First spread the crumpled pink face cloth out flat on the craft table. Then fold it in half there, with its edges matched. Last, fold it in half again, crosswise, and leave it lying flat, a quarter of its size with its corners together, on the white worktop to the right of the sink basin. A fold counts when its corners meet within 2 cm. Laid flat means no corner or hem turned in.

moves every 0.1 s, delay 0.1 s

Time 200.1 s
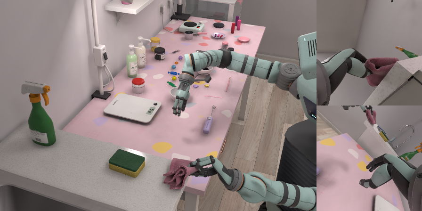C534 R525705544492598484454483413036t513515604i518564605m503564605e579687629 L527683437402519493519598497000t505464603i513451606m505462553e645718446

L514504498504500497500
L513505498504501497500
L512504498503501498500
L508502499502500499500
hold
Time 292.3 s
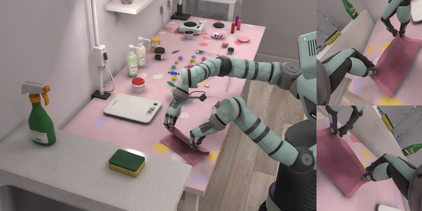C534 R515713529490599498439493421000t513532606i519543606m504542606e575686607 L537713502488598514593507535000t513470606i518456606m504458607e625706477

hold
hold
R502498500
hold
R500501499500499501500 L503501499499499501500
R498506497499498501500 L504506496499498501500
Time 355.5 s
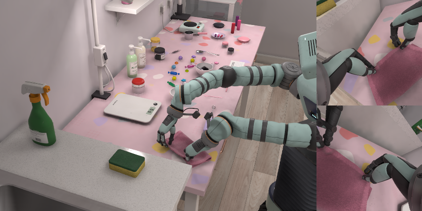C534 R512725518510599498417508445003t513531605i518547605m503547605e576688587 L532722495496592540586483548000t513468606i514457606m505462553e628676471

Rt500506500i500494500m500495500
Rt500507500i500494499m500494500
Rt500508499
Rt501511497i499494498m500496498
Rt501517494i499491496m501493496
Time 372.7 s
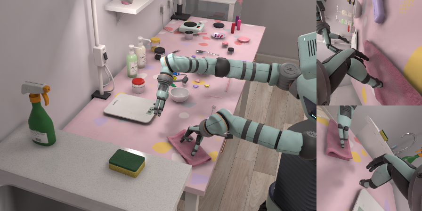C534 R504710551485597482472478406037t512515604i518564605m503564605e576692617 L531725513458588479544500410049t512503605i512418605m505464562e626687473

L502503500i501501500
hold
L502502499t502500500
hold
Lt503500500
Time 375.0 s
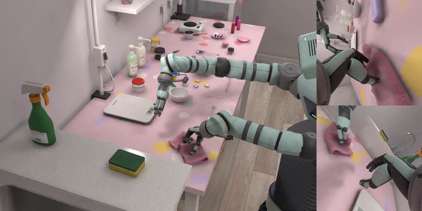C534 R505710550485597482472478406037t512515604i518564605m503564605e575692616 L531726513458588480544500410030t510491604i512434606m505464562e626687472

Lt502495500i501506500
Lt502495500i501507500
Lt502495500i501507500
Lt502495500i501507499
Lt502495500i501508499
Li501507500
Lt502495500
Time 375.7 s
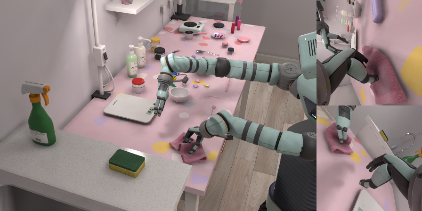C534 R505710550485597482472478406037t512515604i518564605m503564605e575692616 L531726513457588480544500410020t511486604i512442605m505464562e626687472

Li501506500
Lt502495500i501507499
Lt502495500i501508499
hold
Lt502495500i501506500
Li501506500
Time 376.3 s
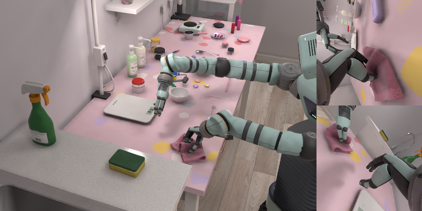C534 R505710550485597482472478406037t512515604i518564605m503564605e575692616 L531726513457588480544500410012t511481604i513449606m505464562e626687472

Lt501495500i501507500
Lt501494500i501507499
Lt501494500i500503499
Lt501494500
Lt501493500i500501499
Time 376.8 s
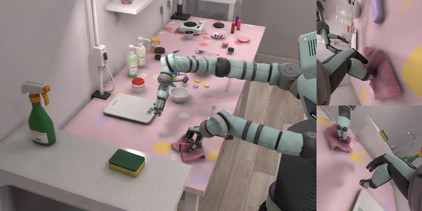C534 R505710550485597482472478406037t512515604i518564605m503564605e575692616 L531725514457588480544501410006t511476605i513452606m505464562e626687472

Lt502492499
Lt502492499
Lt502493498i501507498
Lt503483494i503517493m500500498
Lt504475489i505526488m500500497
Lt505473487i506528485
Lm500500497
hold
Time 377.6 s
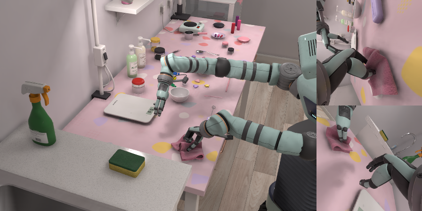C534 R505710550485597482472478406037t512515604i518564605m503564605e575692616 L531726514457588480544500410000t511470604i513453605m505463559e626687472

Lm500500497
hold
Lm500500497
L501501499
L502490499m500500498
L503478499499498500500m500499498e500487505
L503470499500495500500e501482506
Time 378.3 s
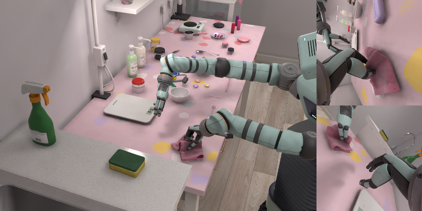C534 R504710550486597482472479406037t512515604i518564605m503564605e575692616 L531722513458588479545500411000t512469604i514453605m505463554e626684473

L504468499500493500500t504474488e501483507
L504471498500487500500
L503473496500480500500
L503477496500479500500
L503481497500483500500
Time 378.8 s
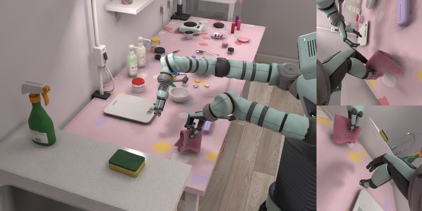C534 R504710550485597482472478406037t512515604i518564605m503564605e575692616 L532707512466588468568500427000t511470604i514454605m505462553e628671476

L502488498500490500500
hold
hold
hold
hold
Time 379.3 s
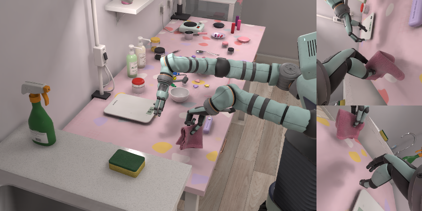C534 R504710550485597482472479406037t512515604i518564605m503564605e575692616 L532704511469588465574500433000t511470604i514454605m505462553e628669478

hold
hold
L503500499
hold
hold
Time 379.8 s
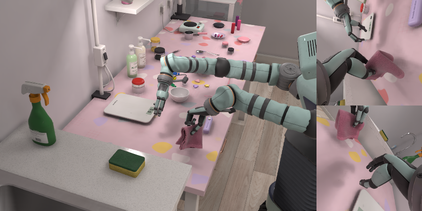C534 R504710550485597482472478406037t512515604i518564605m503564605e575692616 L533704511469588465574500433000t511470604i514454605m505462553e629669477

L502499500
hold
hold
hold
hold
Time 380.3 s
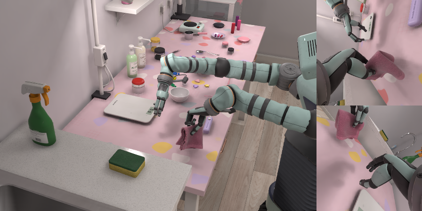C534 R504710550485597482472478406037t512515604i518564605m503564605e575692616 L533704511469588465574500433000t511470604i514454605m505462553e629669477

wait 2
L502496498500500501500
L503485489503499503500
L504473479506497506500
L505467473508496507500
L505464471508497508500e512491479
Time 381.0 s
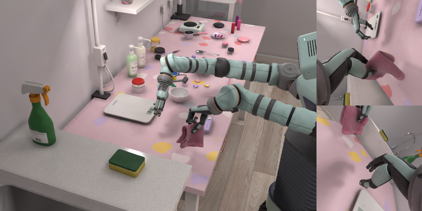C534 R504710550485597482473478406037t512515604i518564605m503564605e575692616 L533695503463588471576510436000t510469604i514454605m505462553e633666470

L504463470508497508500
L504463470509496509500
L502465469510495510500
L498467468511494512500
L493470467513492515500
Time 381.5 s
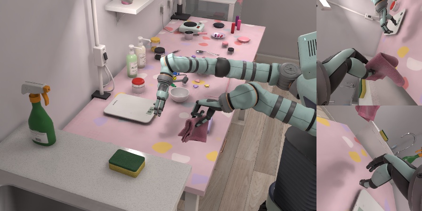C534 R504710550485597482472478406037t512515604i518564605m503564605e575692616 L533675487449584483577536447000t510469604i514454605m505462553e641662458

L489474466514490517500
L487478464514489518500
L486483464513490519500
L484492462511491518500
L482500462509492516500e491519501
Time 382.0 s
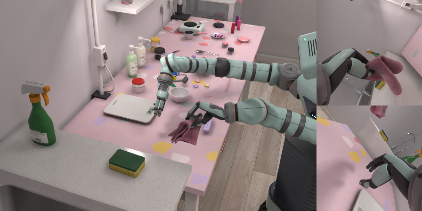C534 R504710550485597482472478406037t512515604i518564605m503564605e576692616 L524665467426566490566570474000t509468603i514454605m505462553e643667452

L483505464507493513500e487518506
L485507468505495509500e484516512
L488505473503497507500e482523514
L490504478501497506500
L493506481500497504500
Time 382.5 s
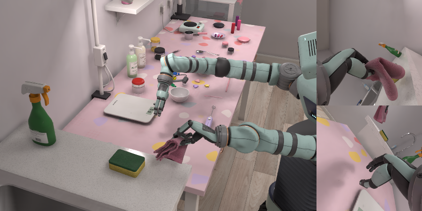C534 R504710550485597482472479406037t512515604i518564605m503564605e576692617 L514667449417554489555582486000t508468603i514454605m505462553e635678457

L496507484500498503500
L500505491
L503503499500500501500i505526486
hold
hold
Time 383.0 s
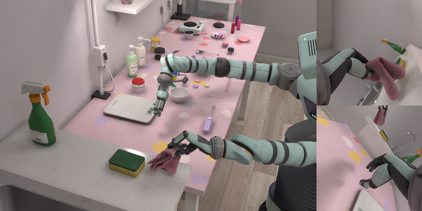C534 R504710550485597482473479406037t512515604i518564605m503564605e576692616 L511670444415552488553584488000t508468603i514454605m505462553e630682464

L506498502
hold
hold
hold
hold
L507506501
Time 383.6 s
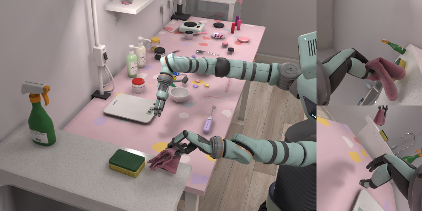C534 R504710550485597482472479406037t512515604i518564605m503564605e576692616 L511670444415552488553584487000t508468603i514454605m505462553e630682464

L508514500
L511515499
L515511499500501499500
L520508499
L522506499500502498500e521485476
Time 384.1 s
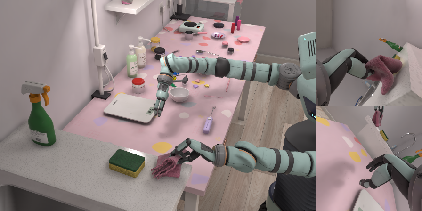C534 R504710550486597482472479406037t512515604i518564605m503564605e576692617 L516677443416552488554583487000t508468603i514454605m505462553e638684451

L523508498501503496500e519486481
L522508498500503495500e517492484
L521507498499502495500e515495486
L520507498499502494500e513499488
Re499497494 L518505499499502494500e510502490
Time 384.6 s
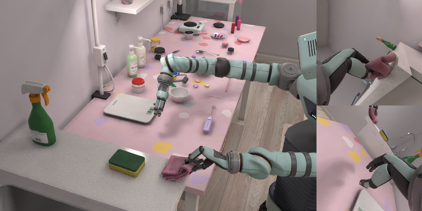C534 R504710550485597482473479406037t512515604i518564605m503564605e576692616 L525682440419558492559579485000t509468603i514454605m505462553e647677443

L515505500499501495500e507505492
R502498501500500500500 L510502502e503505496
L505501502e499504500
Le497504501
hold
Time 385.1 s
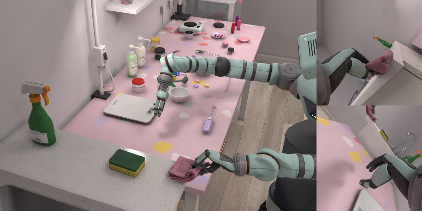C534 R504710550486597482473479406037t512515604i518564605m503564605e576691617 L529684439423563492563576483000t509468603i514454605m505462553e652676440

R502498500
hold
hold
hold
L500489504500499504500e495491508
L496478505501497508500e490476517
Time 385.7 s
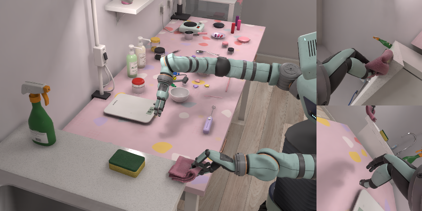C534 R504710550486597482473479406037t512515604i518564605m503564605e576691617 L528682439421561492561577484000t509468603i514454605m505462553e651674441

L494472505501496509500e489476521
L492472505500495509500e486485521
L487481506500496508500
L481488508500497506500
L478496509500497505500
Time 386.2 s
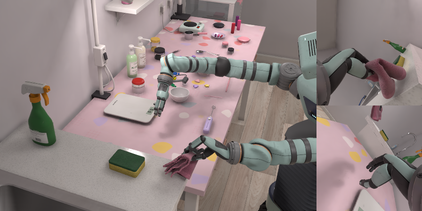C534 R504710550486597482473479406037t512515604i518564605m503564605e576691617 L522671441414550487551585488000t508468603i514454605m505462553e646666449

L479502510500498505500
L483506509500498504500
L489508506
L497504505
hold
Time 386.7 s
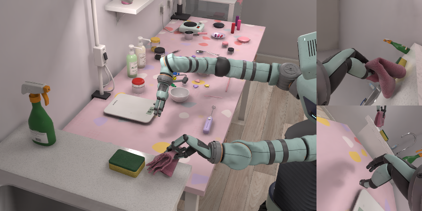C534 R504710550486597482473479406037t512515604i518564605m503564605e576691617 L510673445412545484547588489000t508468603i514454605m505462553e632677462

L505499502
L505499501500500501500
hold
hold
hold
L506499502
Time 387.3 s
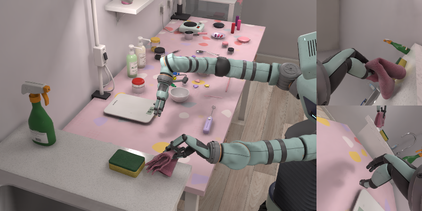C534 R504710550486597482473479406037t512515604i518564605m503564605e576691617 L510673445412544484546588489000t508468603i514454605m505462553e631678463

L506497501502499500500
L507495500507499499500
L508493500511498499500
L507493500512497499500
L506495501512497498500
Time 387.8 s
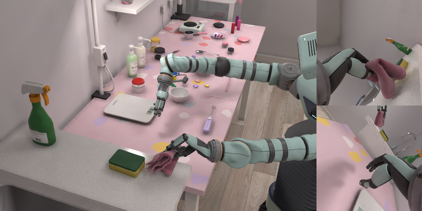C534 R504710550486597482473479406037t512515604i518564605m503564605e576691617 L510672444413547488547588501000t508468603i514454605m505462553e632676463

L505497501512497498500
L505498501511497498500
L505498501510497498500i505526486
L505498501507497498500
L505498501
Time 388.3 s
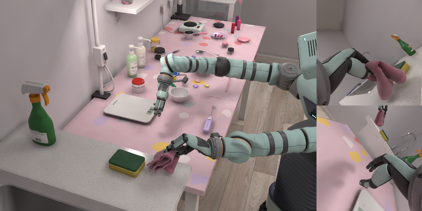C534 R504710550486597482473479406037t512515604i518564605m503564605e576691617 L510671444415553494550584521000t507468603i514454605m505462553e632672466

Li505526486
hold
hold
hold
hold
L503498508
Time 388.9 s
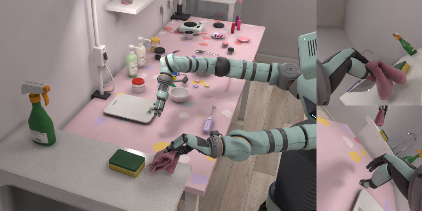C534 R504710550486597482473479406037t512515604i518564605m503564605e576691617 L510671443416553493551583523000t507468603i514454605m505462553e632672467

L502498513
L502500514
L502501511
L504505505
L507509499
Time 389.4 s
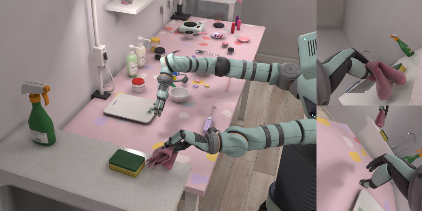C534 R504710550486597482473479406037t512515604i518564605m503564605e576691617 L509672448416553493551583523000t507468603i514454605m505462553e631670470

L509508495499500500500
L511506493498501499500
L512504492498502498500
L512504492497502498500
L511504492496502499500
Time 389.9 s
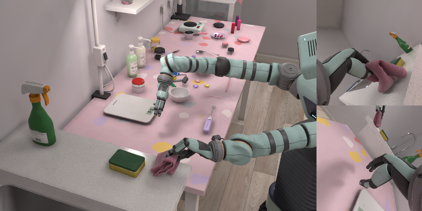C534 R504710550486597482473479406037t512515604i518564605m503564605e576691617 L513677444417555493553583519000t507468603i514454605m505462553e635667464

L510502494497502499500
L508501497
hold
hold
hold
hold
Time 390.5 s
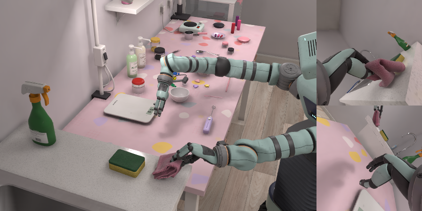C534 R504710550486597482473479406037t512515604i518564605m503564605e576691617 L515678441417555493554583515000t507468603i514454605m505462553e637667461

hold
L504498503
hold
hold
L504498502
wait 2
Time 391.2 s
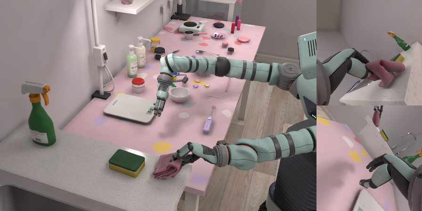C534 R504710550486597482473479406037t512515604i518564605m503564605e576691617 L515678442417555493554583515000t507468603i514454605m505462553e637666461

L501492505500499502500
L499486508501498503500
L498485510501497504500e491506510
L497486511500497505500e489509511
L495488510500496507500e488513513
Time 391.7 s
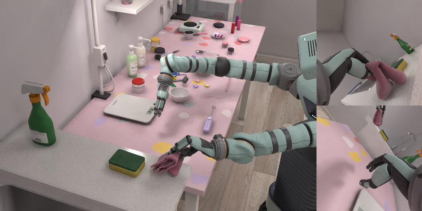C534 R504710550486597482473479406037t512515604i518564605m503564605e576691617 L512672445414551490549586518000t507468603i514454605m505462553e634666465

L495490512499496508500e487516513
L495496511498497507500
L496499508497497505500
L499500505498498503500
hold
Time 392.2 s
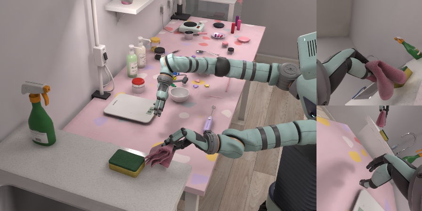C534 R504710550486597482473479406037t512515604i518564605m503564605e576691617 L508670449410541484538591518000t507468603i514454606m505462553e630671471

hold
hold
hold
hold
L504498500
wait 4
L506503499
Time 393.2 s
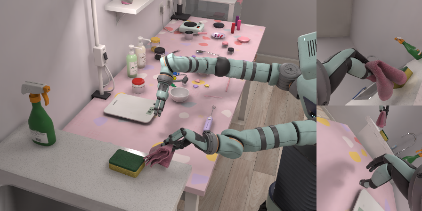C534 R504710550486597482473479406037t512515604i518564605m503564605e576691617 L508670449410541484538591518000t507468603i514454606m505462553e630671471

L508507497
L510506494e503505489
L511504493e505504487
L512502492499500500500e505503488
L512501492498501499500e505502488
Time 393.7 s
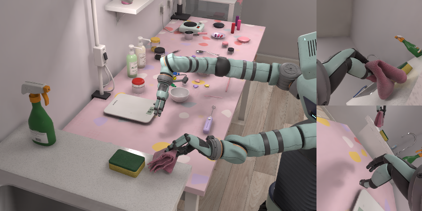C534 R504710550486597482473479406037t512515604i518564605m503564605e576691617 L512674446410541483538591517000t507468603i514454606m505462553e634669465

L512500491498502498500e507503487
L512502492498503497500
L511502492497504496500
L510502493497504496500
L508500496499502497500
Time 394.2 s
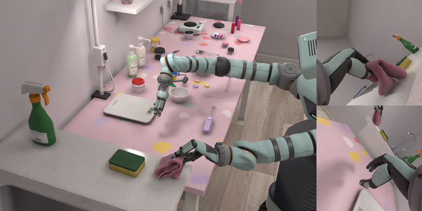C534 R504710550486597482473479406037t512515604i518564605m503564605e576691617 L516675441412545486544589511000t507468603i514454606m505462553e638667458

hold
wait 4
L502498501
hold
hold
L502489506497501501500
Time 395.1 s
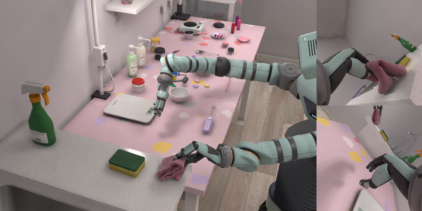C534 R504710550486597482473479406037t512515604i518564605m503564605e576691617 L517676441413547486546588511000t507468603i514454606m505462553e639667457

L501481511494503501500
L501483517492507501500
L503489522490511501500
L504494523489513501500
L504496523490514501500
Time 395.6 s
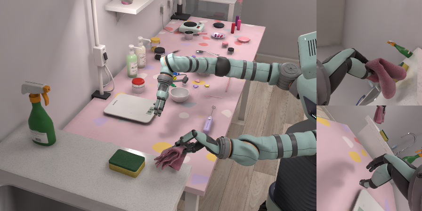C534 R504710550486597482473479406037t512515604i518564605m503564605e576691617 L516669449411544491545589492000t508468603i514454606m505462553e640669455

L505499523490514501500
L507502524491515501500
L507505524492515500500
L506507521493513500500
L505509514495508500500
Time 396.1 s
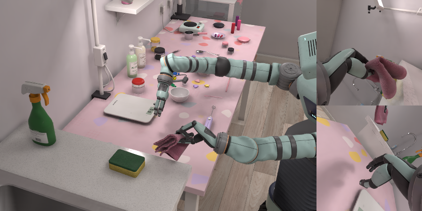C534 R504710550486597482473479406037t512515604i518564605m503564605e576691617 L517670460410543506539586468000t508468603i514454606m505462553e638669457

L504509507498504500500
L504505503
hold
hold
hold
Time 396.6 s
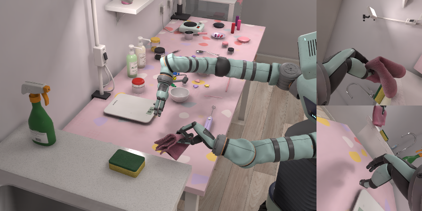C534 R504710550486597482473479406037t512515604i518564605m503564605e576691617 L518674464411544511536585461000t508468603i514454606m505462553e638670457

hold
hold
L503499500
L503500500
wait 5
L505500506
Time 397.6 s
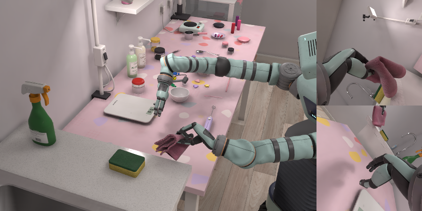C534 R504710550486597482473479406037t512515604i518564605m503564605e576691617 L518674464411544511536585461000t508468603i514454606m505462553e637670457

L507502511
L506505509
L504507503
L503506496
L503503490500500499500
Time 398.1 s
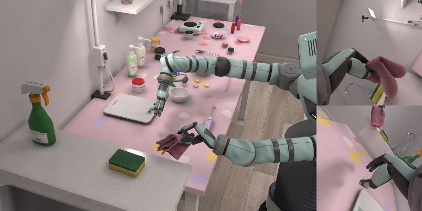C534 R504710550486597482473479406037t512515604i518564605m503564605e576691617 L519677467411544511536585461000t508468603i514454606m505462553e639671455

L503500487
L504499486500500499500
L504500486500500498500
L504500486
L504500486500499499500
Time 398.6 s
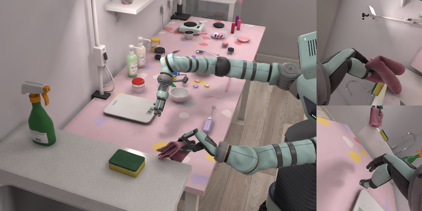C534 R504710550486597482473479406037t512515604i518564605m503564605e576691617 L519678459412546511539584461000t508468603i514454606m505462553e638672455

L505501486501499498500
L505501487501499498500
L505500490500499499500
L504500494500499499500
hold
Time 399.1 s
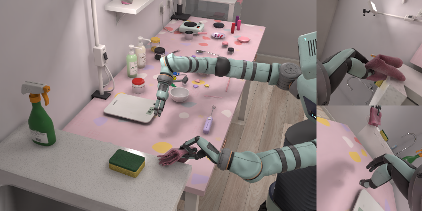C534 R504710550486597482473479406037t512515604i518564605m503564605e576691617 L520679453413548511541583462000t508468603i514454606m505462553e638672455

hold
hold
L503500495500498500500
L502501490500495499500
L501502488500494499500
